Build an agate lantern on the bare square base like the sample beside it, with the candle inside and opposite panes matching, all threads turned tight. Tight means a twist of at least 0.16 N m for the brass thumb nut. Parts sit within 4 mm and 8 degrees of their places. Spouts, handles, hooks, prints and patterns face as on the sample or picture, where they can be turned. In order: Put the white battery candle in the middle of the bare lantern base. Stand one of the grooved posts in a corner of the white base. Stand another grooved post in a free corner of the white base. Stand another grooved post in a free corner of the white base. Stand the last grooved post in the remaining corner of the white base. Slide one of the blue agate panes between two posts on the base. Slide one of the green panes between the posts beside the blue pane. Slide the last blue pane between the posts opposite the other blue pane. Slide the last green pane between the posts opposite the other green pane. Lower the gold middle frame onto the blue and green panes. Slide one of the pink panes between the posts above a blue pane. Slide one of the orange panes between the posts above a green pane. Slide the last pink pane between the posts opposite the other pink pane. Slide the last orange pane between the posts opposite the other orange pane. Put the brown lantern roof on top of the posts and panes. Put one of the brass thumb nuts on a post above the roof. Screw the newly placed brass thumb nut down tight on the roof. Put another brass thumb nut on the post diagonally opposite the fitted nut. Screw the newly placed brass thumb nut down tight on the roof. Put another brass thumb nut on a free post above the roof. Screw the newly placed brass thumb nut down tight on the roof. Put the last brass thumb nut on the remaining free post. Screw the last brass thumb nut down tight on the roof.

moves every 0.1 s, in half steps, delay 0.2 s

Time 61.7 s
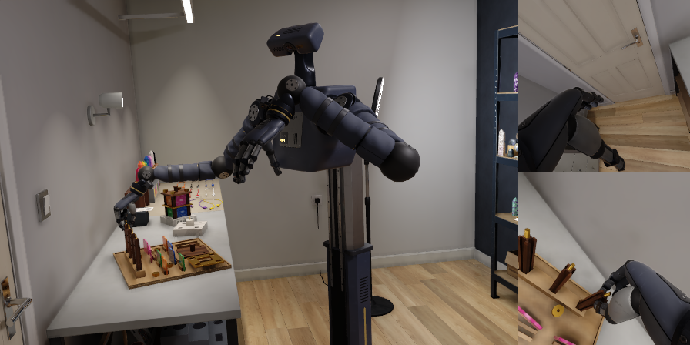C509 R359620717500600499412500452004t515533624i516560625m507544567r490540559l479540554e456570748 L497546539500600500584500555096t515512623i521394624m504394625r487393622l472396602e582543535

R502464500
R502446502i502489496m500501498r500501499
R503432506
R512428530500502500500
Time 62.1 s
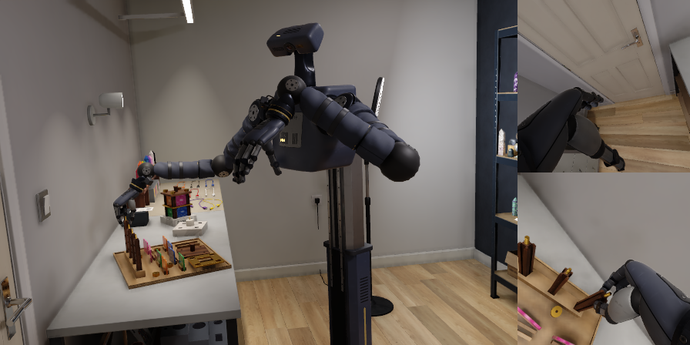C509 R359614717500600499412500453004t515533624i516560625m507544564r490541557l478541552e456568751 L497546539500600500584500555096t515512623i521394624m504394625r487393622l472396602e582543535

R524438562500506500500m500500499r499502499l500501499
R536460585500512500500t501513496i502488496
R542482598500516498500t501515495i502486495
R543498602500518498500t501516495i502485495e556504535
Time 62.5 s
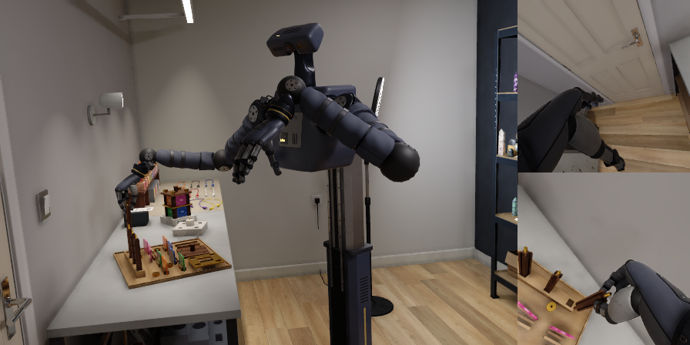C509 R362599726499600500410499456004t515533624i516560625m507545563r490542556l478542551e461562761 L497546539500600500584500555096t515512623i521394624m504394625r487393622l472396602e582543535

R542508602500520500500t502516495
R540512600500520500500
R542510602500520498500t502515495i503484494
R542510602500520498500
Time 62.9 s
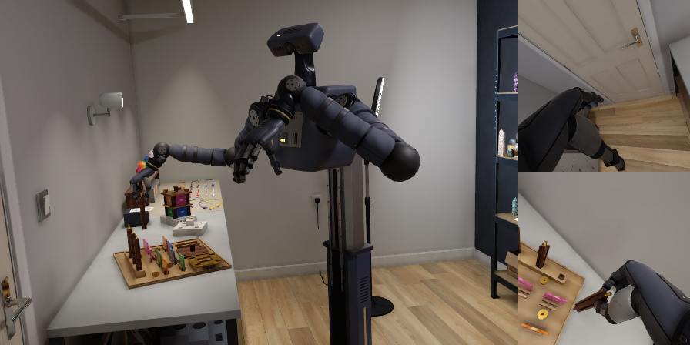C509 R372599749499600499405499469003t515534624i516560625m507545563r490543556l478542551e474564767 L497545540500600500584500555096t515512623i521394624m504394625r487393622l472396602e582543535

R542510602500520498500
R542510602500520500500
R543510602502520500500
R542510600502520498500
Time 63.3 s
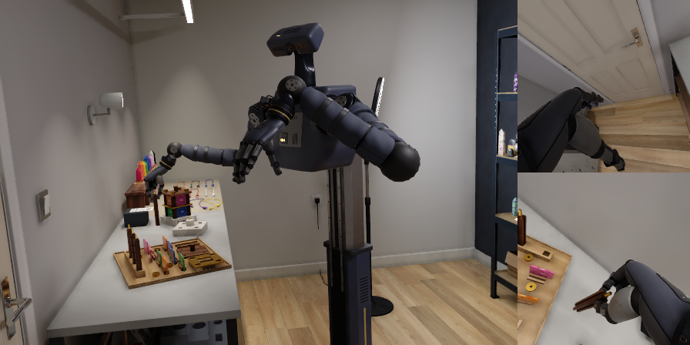C509 R381601771500600499401500484003t515534624i516560625m507545563r490543556l478542551e483565770 L497545540500600500584500555096t515512623i521394624m504394625r487393622l472396602e582543535

R542510600500520498500
R542510600500518500500
R542512600502516500500
R537514591502514500500
